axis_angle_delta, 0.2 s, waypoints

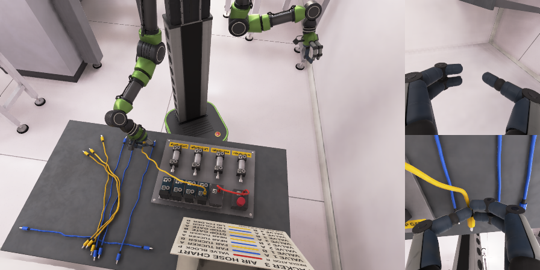R 384 -445 44, 0 -1 -100, -54 -84 1, 0, tips 0 -10 127, 12 4 131, -12 8 130. L 384 479 289, 87 -17 -47, -44 21 -88, 31, tips 0 24 129, 12 -24 130, -12 -24 130. Base. Camera 989 -397 1073, -46 22 -86, 39 92 2

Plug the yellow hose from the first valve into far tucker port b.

right position: 2.2 2.3 1.3; rotation: -0.20 -0.93 0.31 7.3; thumb: 0.0 1.1 -0.7; index: 0.0 -1.2 -0.8; middle: 0.0 -1.0 -0.7
left position: 0.0 0.0 0.0; rotation: 0.08 1.00 -0.01 0.1; gripper: 3.1; thumb: 0.0 0.0 0.0; index: 0.0 0.0 0.0; middle: 0.0 0.0 0.0
base: 0.0 0.0 0.0
